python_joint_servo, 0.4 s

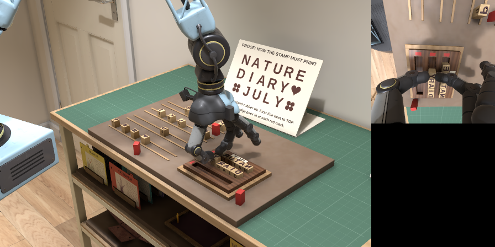R joints 32 30 -8 126 12 22 -32, 472 -323 60, 4 -2 -100, 96 -29 4, 11, tips 0 -20 158, 30 112 166, 0 14 160, -30 113 166. Torso joints 540. Camera -443 -854 695, 74 49 -46, 53 -84 -5
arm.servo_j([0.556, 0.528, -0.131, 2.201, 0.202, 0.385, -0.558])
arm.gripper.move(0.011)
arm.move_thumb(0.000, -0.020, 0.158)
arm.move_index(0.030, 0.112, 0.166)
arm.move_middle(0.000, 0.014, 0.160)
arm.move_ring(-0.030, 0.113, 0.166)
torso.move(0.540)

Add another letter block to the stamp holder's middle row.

arm.servo_j([0.550, 0.547, -0.142, 2.202, 0.231, 0.368, -0.589])
arm.gripper.move(0.000)
arm.move_thumb(0.000, -0.018, 0.157)
arm.move_middle(0.000, 0.012, 0.159)
arm.move_ring(-0.030, 0.113, 0.165)
